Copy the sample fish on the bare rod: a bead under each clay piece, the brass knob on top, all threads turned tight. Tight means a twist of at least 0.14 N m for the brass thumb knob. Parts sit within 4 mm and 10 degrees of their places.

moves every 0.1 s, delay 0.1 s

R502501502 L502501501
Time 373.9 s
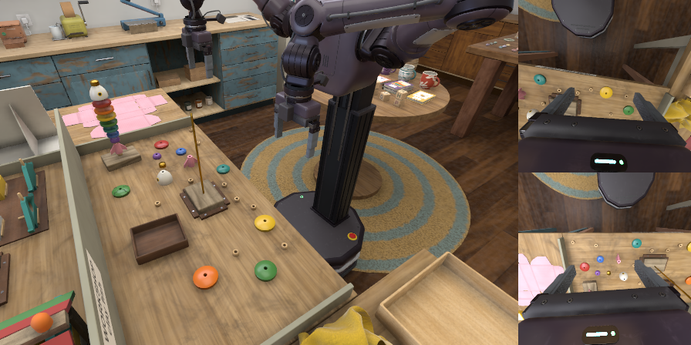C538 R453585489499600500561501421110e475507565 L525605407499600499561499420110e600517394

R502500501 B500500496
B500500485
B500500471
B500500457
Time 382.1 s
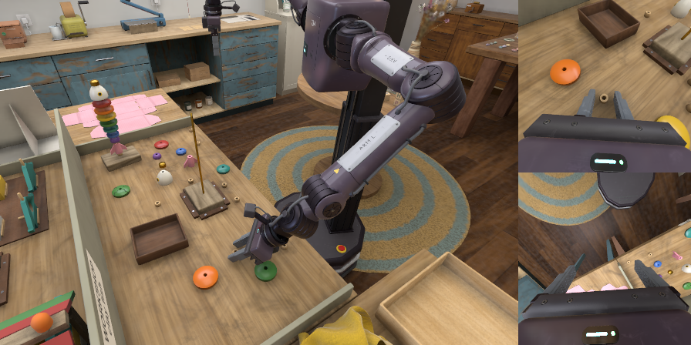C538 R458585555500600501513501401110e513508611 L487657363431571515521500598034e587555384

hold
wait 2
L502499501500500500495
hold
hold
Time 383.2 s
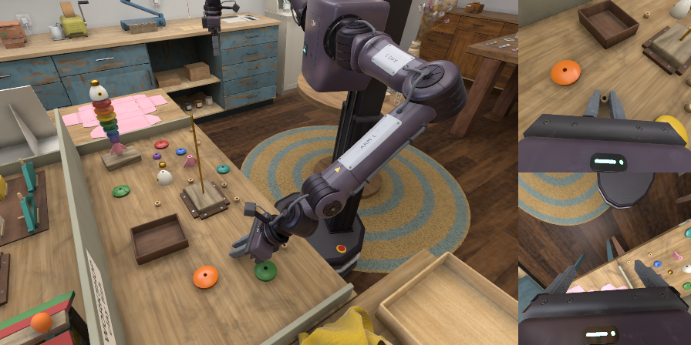C538 R458585555500600501513501401110e513508611 L487655363431571515521500598017e589555384

L496453513
L493452520
L491454524
L490454525
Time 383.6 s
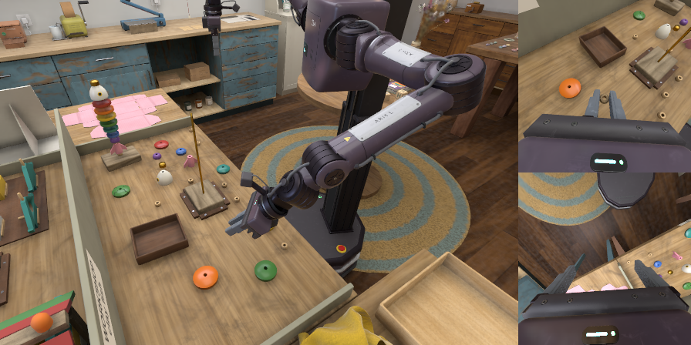C538 R458585555500600501513501401110e513508611 L485636368431571515521500598017e598553387

L490455526e499504499
L490455526
L489454526
L490455527
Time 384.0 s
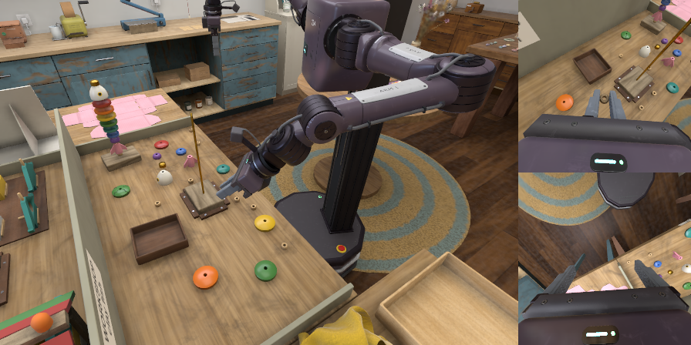C538 R458585555500600501513501401110e513508610 L480616378431571515521500598017e602553389

L490455527
L489455526
L489455526e476502491
L489456527e472503490
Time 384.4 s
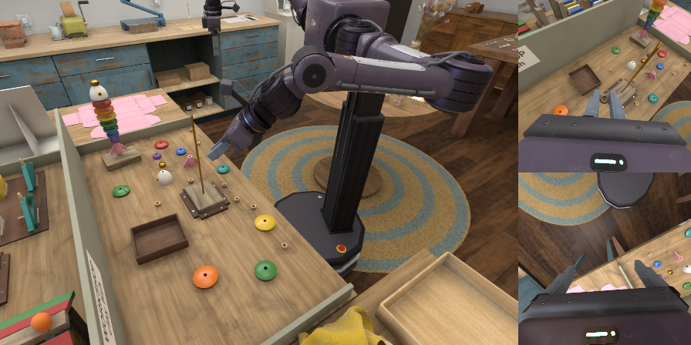C538 R458585555500600501513501401110e513508611 L475595389431571515521500598017e598553387

L489458529
L487470534
L485485538
L487498534
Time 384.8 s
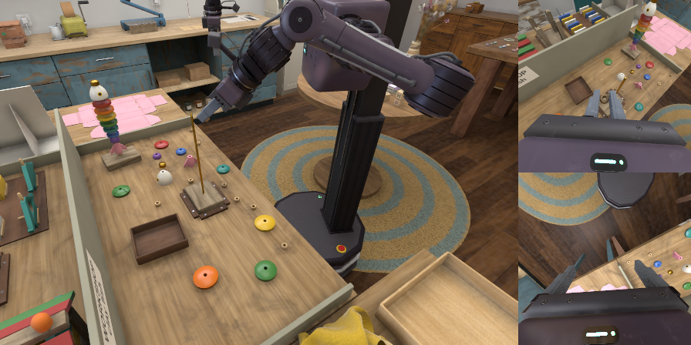C538 R458585555500600501513501401110e513508610 L469578401431571515521500598017e587553384

L491505526
L496504514
L500501505
hold
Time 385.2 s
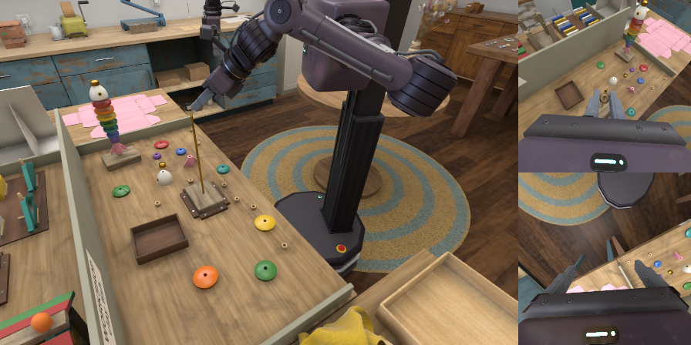C538 R458585555500600501513501401110e513508611 L464579412431571515521500598017e580552382

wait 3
L501500503
hold
hold
L502500503
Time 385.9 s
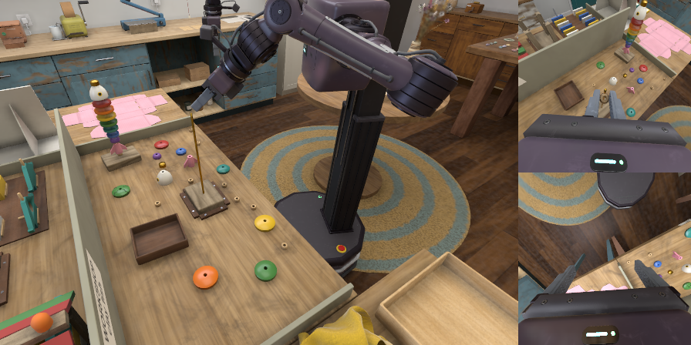C538 R458585555500600501513501401110e513508611 L464579412431571515521500598017e580552382

hold
hold
L494501504
L488502506
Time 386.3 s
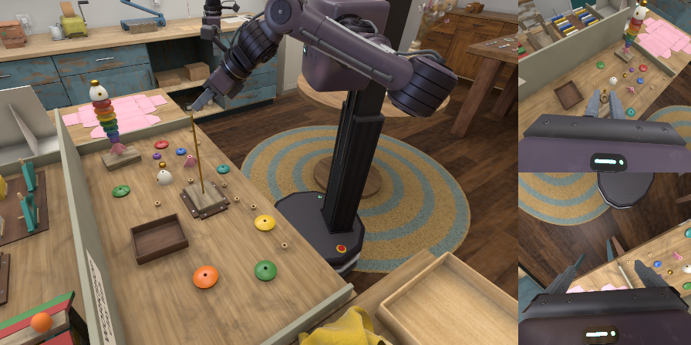C538 R458585555500600501513501401110e513508611 L464579412431571515521500598017e580552382

L486503507
L488503506
L494504504
L500506503
